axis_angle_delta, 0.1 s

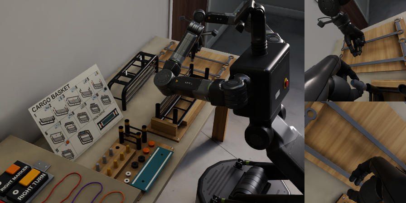R 556 -281 102, -8 77 -63, 7 -62 -78, 14, tips 15 32 125, 24 62 126, 6 61 125, -10 40 66, -21 39 59. L 456 -138 194, 0 1 -100, -59 81 1, 4, tips 16 -33 124, 16 -59 126, 6 -45 62, -10 -43 56, -22 -42 51. Base. Camera -332 1403 1180, 45 -66 -60, -83 -56 0

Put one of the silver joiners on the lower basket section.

right position: 0.0 0.1 0.0; rotation: -0.99 0.13 0.00 0.1; gripper: 1.4; index: 0.0 0.0 -0.1; middle: 0.0 0.0 0.0; ring: 0.0 0.0 0.1; little: 0.0 0.0 0.0
left position: 0.1 -0.4 -1.4; rotation: -0.96 -0.23 0.18 0.4; gripper: 0.0; thumb: 0.2 -1.3 -0.4; index: 0.2 1.3 -0.4; middle: 0.0 0.0 0.0; ring: 0.0 0.1 0.0; little: 0.1 0.1 0.1
base: 0.0 0.0 0.0
